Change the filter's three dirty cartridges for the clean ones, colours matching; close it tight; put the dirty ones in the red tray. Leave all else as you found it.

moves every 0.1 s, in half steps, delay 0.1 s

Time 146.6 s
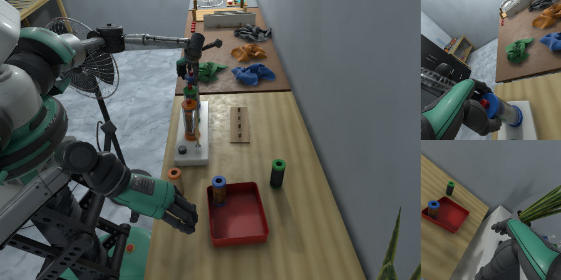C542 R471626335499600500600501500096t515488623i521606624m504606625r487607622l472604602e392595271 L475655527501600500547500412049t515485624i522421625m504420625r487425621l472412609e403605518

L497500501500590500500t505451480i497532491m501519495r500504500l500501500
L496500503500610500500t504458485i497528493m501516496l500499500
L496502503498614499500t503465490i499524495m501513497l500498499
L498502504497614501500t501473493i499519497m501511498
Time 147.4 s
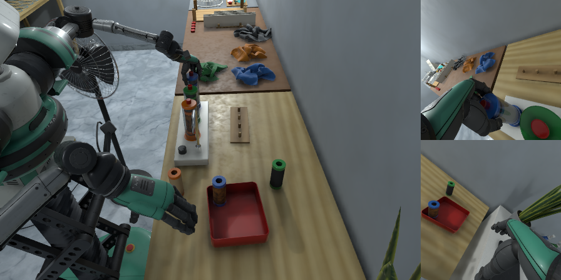C542 R471626335499600500600501500096t515488623i521606624m504606625r487607622l472604602e392595271 L475655526499600501417500444051t516487624i521421625m504421625r487429622l472412609e371589526

L499502502498584499500t498481497i499513498m501507499l500501500
L498502504498578499500t501467492i499520496m501510498
L498502504498576499500t503452483i498528493m501514497l500502501
L500502504498578499500t503453484l500502500
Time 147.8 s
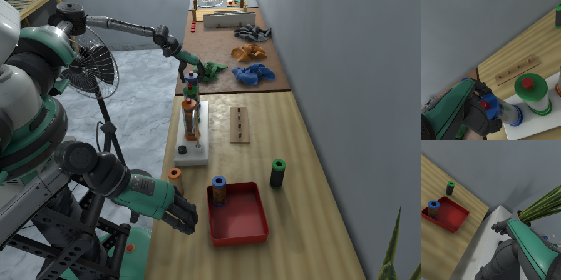C542 R471626335499600500600501500096t515488623i521606624m504606625r487607622l472604602e392595271 L475655526499600501400499494050t515487624i522422625m504421625r487429622l473413609e369588526

L500500504497580501500t503456485i498527494
L503500504497592501500t502460488i499525495l500499500
L503500504498602499500t501466491i499522496m501512498l500501500
L504500502498610499500t499475495i499518497m501509499l501500500
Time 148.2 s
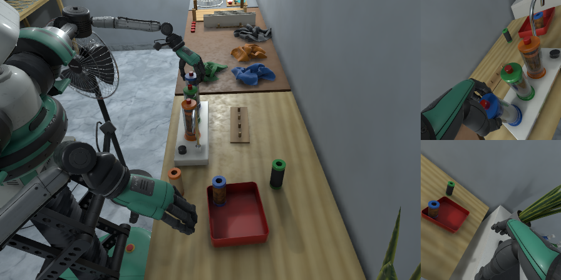C542 R471626335499600500600501500096t515488623i521606624m504606625r487607622l472604602e392595271 L475655527500600501414499552049t516485624i522421625m504420625r487429622l472415610e375592526

L505500503500614500500t498483497i498513498m500507499l500499500
L505498503499616502500t497487498i499511499m500506499l500498500
L505498503499614502500t497489499i499510499m500505499
L506498501499614502500t497484498i499514498m501507499l500499500e625508436
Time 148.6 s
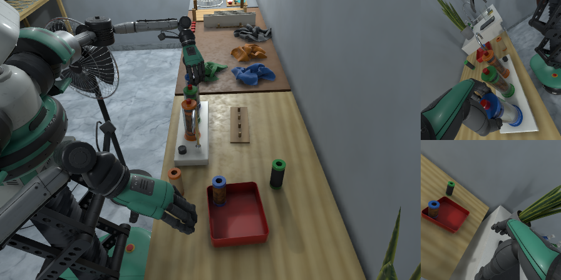C542 R471626335499600500600501500096t515488623i521606624m504606625r487607622l472604602e392595271 L475655527501600500489500599051t517486624i522420626m504420626r487429622l472413610e403602519

L504498500499610502500t498483497i499513498m501507499
L504496500501574503500t499493500i499505500m500503500l500500499
L504496500502532501500t500501500i500499500m499500500l500501500
L503496499t500502500i500499500m500499500r500498500l500499500
